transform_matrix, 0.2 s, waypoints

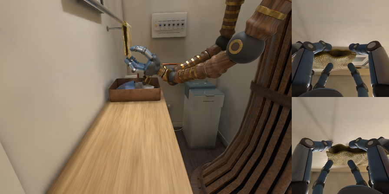R 633 -367 1125, 86 0 51, -37 70 61, 76, tips 0 -48 179, 48 0 179, 0 48 179, -48 0 179. L 634 -223 1124, 86 1 51, 36 71 -61, 76, tips 0 48 179, 48 0 179, 0 -48 179, -48 0 179. Base. Camera 534 632 1202, 3 -93 -36, -100 -2 -3
right matrix: 0.357 -0.366 0.859 0.633 0.711 0.703 0.003 -0.367 -0.605 0.610 0.511 1.125; gripper: 0.076; thumb: 0.000 -0.048 0.179; index: 0.048 0.000 0.179; middle: 0.000 0.048 0.179; ring: -0.048 0.000 0.179
left matrix: 0.363 0.358 0.860 0.634 -0.708 0.706 0.005 -0.223 -0.606 -0.611 0.510 1.124; gripper: 0.076; thumb: 0.000 0.048 0.179; index: 0.048 0.000 0.179; middle: 0.000 -0.048 0.179; ring: -0.048 0.000 0.179
base: 0.000 0.000 0.000

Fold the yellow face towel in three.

right matrix: 0.368 -0.377 0.850 0.633 0.709 0.705 0.005 -0.367 -0.602 0.601 0.526 1.128; gripper: 0.075; ring: -0.047 0.000 0.179
left matrix: 0.379 0.374 0.847 0.634 -0.709 0.705 0.006 -0.224 -0.595 -0.603 0.532 1.128
